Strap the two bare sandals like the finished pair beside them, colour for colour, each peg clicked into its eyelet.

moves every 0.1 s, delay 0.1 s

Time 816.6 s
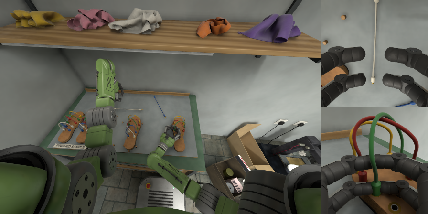C552 R528668342556504583583499444000t518495630i518504630m482512630r482491628e551639246 L426645390500600500504500600021t519519631i518482631m482482631r482518631e441598316

Rt500487502i500516501m500507501r500490502
Ri500518502m500508500r500489502
Rt500495500i500510502m500507501r500491502
Ri500502501m500505501
Rr500499501
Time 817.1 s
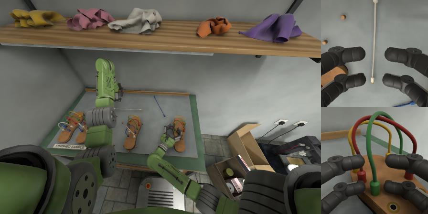C552 R528668341556504583583499444023t518481631i518521631m482519630r482479631e551639245 L426645389500600500504500600021t519519631i518482631m482482631r482518631e441598315

Ri500498500r500502500 L502500499
R499499496r500503499 L508504499
R496497492 L516508498
R492492486m500499500r500502500 L529516497
R489486481m500498500 L539521496
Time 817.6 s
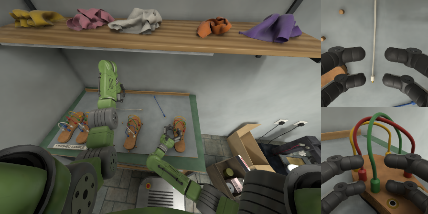C552 R527667339556504583583499444022t518481631i518519631m482521631r482481630e551639245 L430648389500600500504500600021t519519631i518482631m482482631r482518631e442599315

R489477481m500497500 L543526496
R492468485499500501500 L540527497
R501460495496501504500 L537531497
R512455507493502506500 L533533497
R522453519491503508500 L524529497
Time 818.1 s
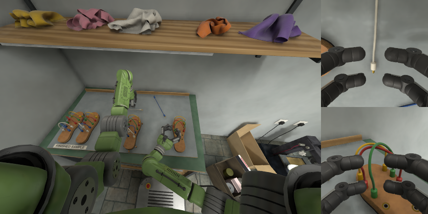C552 R524652334556509582583500444022t518481631i518519631m482519631r482482631e554636243 L450663388499600499504501600021t519519631i518482631m482482631r482518631e451609312

R529455527490503509500 L515520498501500499500
R535459532490503510500 L507510499
R538464535490502511500
R541470539490502511500
R543475542489503510500
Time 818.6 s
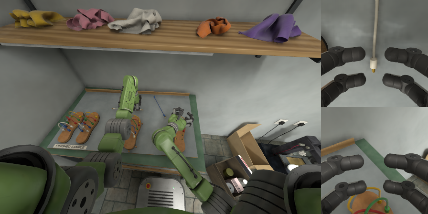C552 R541632349556534576580503440022t518481631i518519631m482518631r482482631e554630243 L455670388500600500504500600021t519519631i518482631m482482631r482518631e454614311

R546482544489503510500
R548488546489503511500
R547495545489503510500
R546500543489503510500
R545506543489503510500
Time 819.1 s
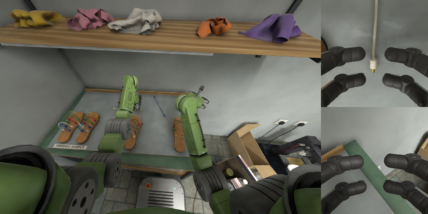C552 R564626372551558563576504435022t518481631i518519631m482518631r482482631e547623261 L455670388500600500504500600021t519519631i518482631m482482631r482518631e454614310

R546511543489503510500
R545518543489503510500
R544524542489504510500
R542529540489504510500
R540534537489504510500
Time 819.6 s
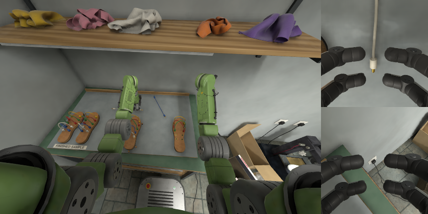C552 R587635394543577546571503429022t518481631i518519631m482518631r482482631e554612288 L455670388500600500504500600021t519519631i518482631m482482631r482518631e454614310

R536539533489504510500
R531541528490503509500
R522533519492502507500
R514523511495502505500
R506511504
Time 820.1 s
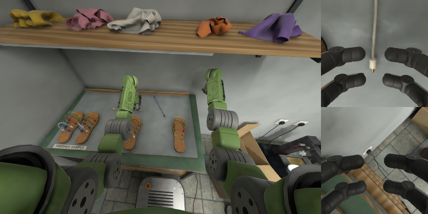C552 R602654408533590529566500425022t518481631i518519631m482518631r482482631e565598312 L455670387500600500504500600021t519519631i518482631m482482631r482518631e454614309

R501504499
R499500497500500500500
R499499498
hold
hold
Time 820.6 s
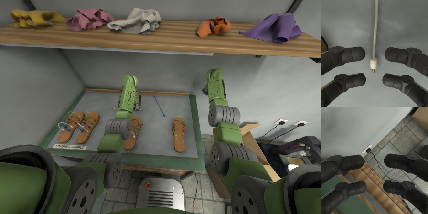C552 R603656409532591528566500424022t518481631i518519631m482518631r482482631e567596315 L455670387500600500504500600021t519519631i518482631m482482631r482518631e454614310

hold
R499499498 L499500499
R498498497 L498500499
hold
R499499498
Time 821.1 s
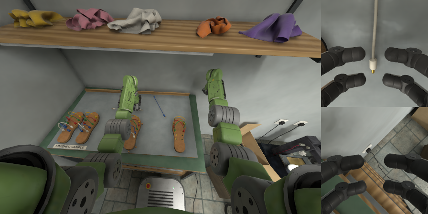C552 R602656409532591528566500425022t518481631i518519631m482518631r482482631e567596315 L455670387500600500504500600021t519519631i518482631m482482631r482518631e454614310

hold
hold
L499502498
L499507498
L500513498
L500517498500499501500
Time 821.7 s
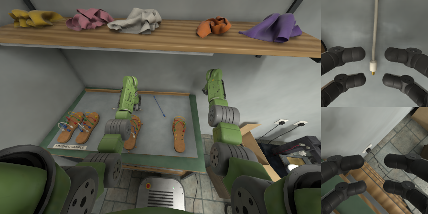C552 R602656409532591528566500424022t518481631i518519631m482518631r482482631e566596315 L454672387500600500504500600021t519519631i518482631m482482631r482518631e454614310

L500518498
L500516498
L500511498
L499505498
L499501499
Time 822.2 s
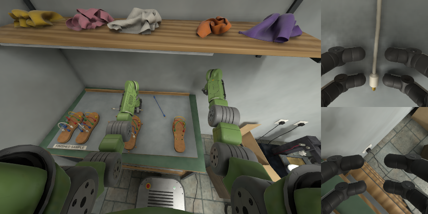C552 R602656409532591528566500424022t518481631i518519631m482518631r482482631e566596315 L455680387499600500503500600021t519519631i518482631m482482631r482518631e454617309

hold
hold
L500500498t500497500i500503500m500503500r500497500
Lt500495500i500505500m500505500r500495500
Lt500495500i500505500
Lt500496500i500505500m500505500r500495500
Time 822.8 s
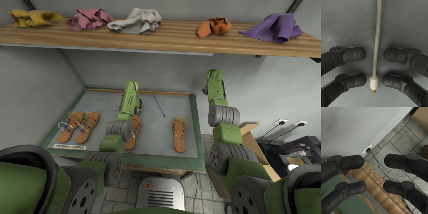C552 R602656409532591528566500424022t518481631i518519631m482518631r482482631e566596315 L455681387499600500503500600017t519516631i518484631m482484631r482516631e454617309

Lt500497500i500505500m500505500r500495500
Lt500497500i500505500m500505500r500495500
Lt500497500i500505500m500499500r500501500
Lt500496500i500505500m500499500r500501500
Lt500496500i500505500
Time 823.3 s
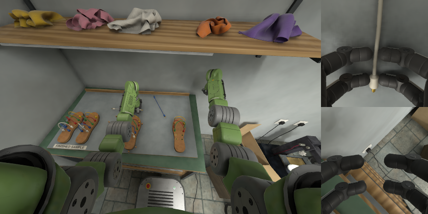C552 R602656409532591528566500424022t518481631i518519631m482518631r482482631e566596315 L455681387499600500503500600004t519511631i518491631m482488631r482513631e454617309

Lt500496500i500506500
Lt500495500
Lt500497499i500504499
Lt500489492i500517488m500517490r500483490
Lt500479482i500530472m500530476r500470476
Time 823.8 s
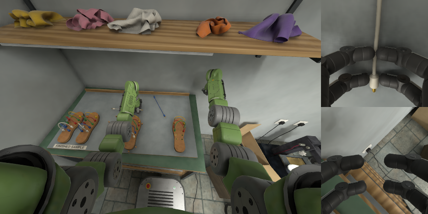C552 R602656409532591528566500424022t518481631i518519631m482518631r482482631e566596315 L454680387499600500503500600000t519509632i518492633m482487631r482514631e454617309

Lt500473473i500537458m500536464r500464464
Lt499474475i500536460m500535466r500465466
Li500536461m500535467r500466467
Lt500475476i500538461m500536467r500465467
Lt499475476r500464466
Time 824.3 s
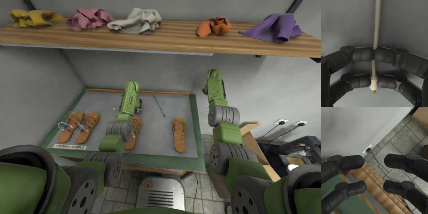C552 R602656409532591528566500424022t518481631i518519631m482518631r482482631e566596315 L455681387499600500503500600000t520505629i518493630m482490629r482510629e454617309

hold
Li500538460m500536466
Lt498474476
L500499499
L500495499
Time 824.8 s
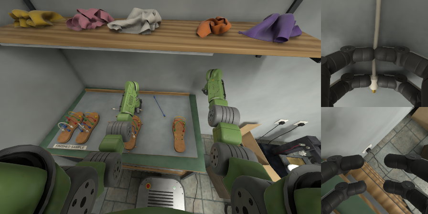C552 R602656409532591528566500424022t518481631i518519631m482518631r482482631e566596315 L455681387499600500503500600000t520506630i518493631m482490629r482510629e454617309

L499488499
L499475499502500500500t502473476
L499463499504499500500
L500454499506499500500
L500449500507499501500t501473474i500538458
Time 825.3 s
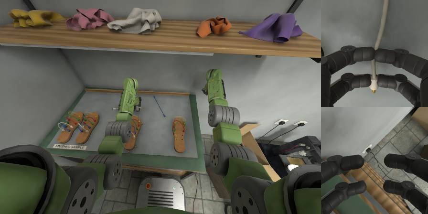C552 R602656409532591528566500424022t518481631i518519631m482518631r482482631e567596315 L455672387499600503503497600000t517506631i518493632m482490629r482510629e454616307

L502444499509499501500i500539457
L503441498511499502500t501474473i500539456
L507441495512498502500
L510443492513498501500
L514446489514498501500
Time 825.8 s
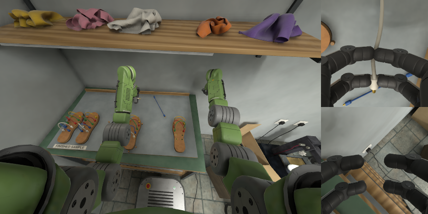C552 R602656409532591528566500424022t518481631i518519631m482518631r482482631e567596315 L456643387497598521501479598000t517505632i518493633m482490629r482510629e455612302

L518449486514499502500
L522454482515498502500m500537466
L525460479515498501500
L530467475516498501500t501474472
L535472471517498501500r500463465
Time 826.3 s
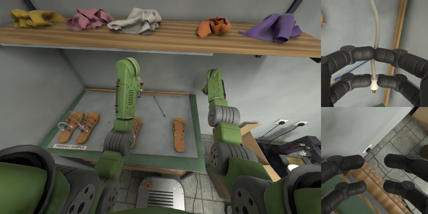C552 R602656409532591528566500424022t518481631i518519631m482518631r482482631e566596315 L466618380493589546498454589000t517505632i518493633m482490629r482510629e460612293

L539480466518498501500
L541488464518498501500
L542498463517499501500m500537465
L541505463517499501500
L539511464516499501500
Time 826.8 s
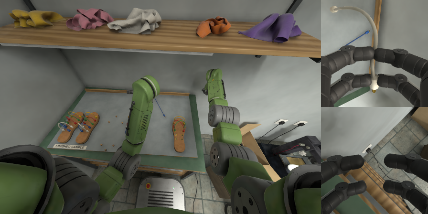C552 R602656409532591528566500424022t518481631i518519631m482518631r482482631e566596316 L485609365490570571497428570000t517505632i518493633m482490630r482510630e467623275

L537516465515499500500
L535521465514499500500
L534525465514499500500
L534529465515499500500
L532533465514500500500
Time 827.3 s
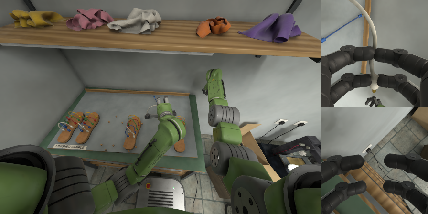C552 R602656409532591528566500424022t518481631i518519631m482518631r482482631e566596316 L505617347488548587496412548000t517505632i518493633m482490630r482510630e463635258

L530535467513500501500
L528536470512501503500
L524535477509503510500
L520531486505506519500
L518528495500509530500
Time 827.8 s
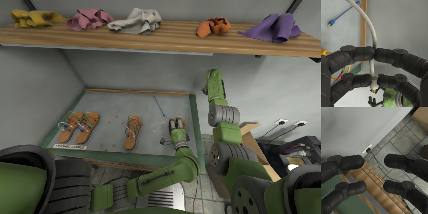C552 R602656409532591528566500424022t518481631i518519631m482518631r482482631e566596316 L520634332487526596503404526000t517505632i518493633m482490630r482510630e458641252

L518526501498511539500
L518526504496511543500
L519526504496511544500
L518526503497511542500
L517526503497510538500
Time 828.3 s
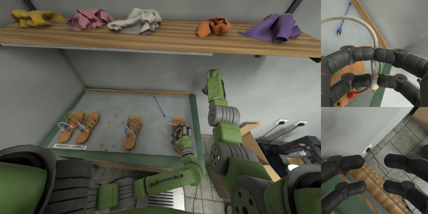C552 R602656409532591528566500424022t518481631i518519631m482518631r482482631e566596316 L530648332488520597566429523000t517505632i518493633m482490630r482510630e463642253

L514523502499507532500
L510519502502504526500
L506515500504502525500
L504512499505501525500
L503508498505500522500
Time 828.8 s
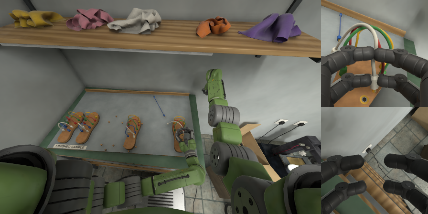C552 R602656409532591528566500424022t518481631i518519631m482518631r482482631e566596316 L537659334488513598596477515000t517505632i518493633m482490630r482510630e470641255

L502505499504500516500
L500502499502500508500
L499500499
hold
hold
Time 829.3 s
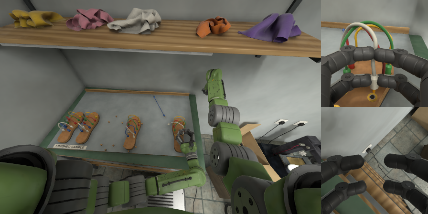C552 R602656409532591528566500424022t518481631i518519631m482518631r482482631e566596316 L538662333486504599599500514000t517505632i518493633m482490630r482510630e473641255

hold
hold
hold
L499501499501500501500
L498503499
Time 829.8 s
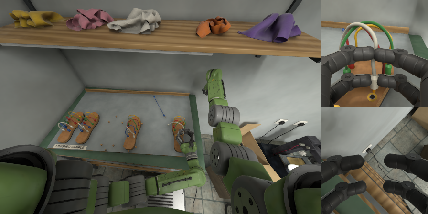C552 R602656409532591528566500424022t518481631i518519631m482518631r482482631e566596316 L538662333486505599599500514000t517505632i518493633m482490630r482510630e473641255

L498506499501500502500
L498508499
L499510499
L499511499
L499513499
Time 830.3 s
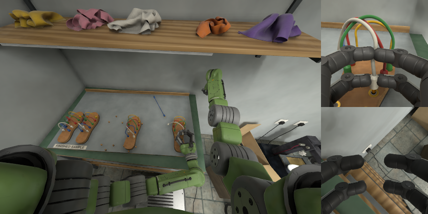C552 R602656409532591528566500424022t518481631i518519631m482518631r482482631e566596316 L538665333486503599599502514000t517505632i518493633m482490629r482510630e474641255

L499512500
L499510500
L498511500
hold
L498511501499499501500
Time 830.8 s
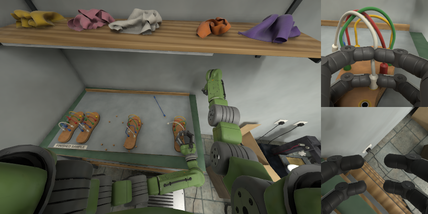C551 R603655410532591528566500424022t518481631i518519631m482518631r482482631e567596317 L539667334486502599599501513000t517505632i518493633m482489630r482510630e476642257

hold
hold
hold
hold
L498505500t501474473i500539457m500537466r500464466
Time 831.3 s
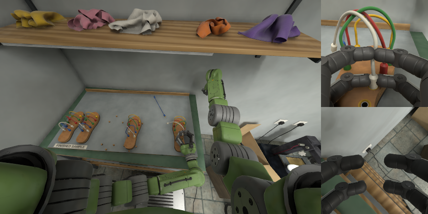C551 R603655410532591528566500424022t518481631i518519631m482518631r482482631e567596317 L539667334486503599599501514000t517505632i518493633m482489630r482509630e477642257

L498500500t501481481i500531470m500530476r500472476
L498499501t501498493i500510489m500510493r500490493
Lt501511498i500491497m500494500r500507500
Lt501512499i500487498m500492501r500509501
Lt501512500i500485500m500491501r500510501
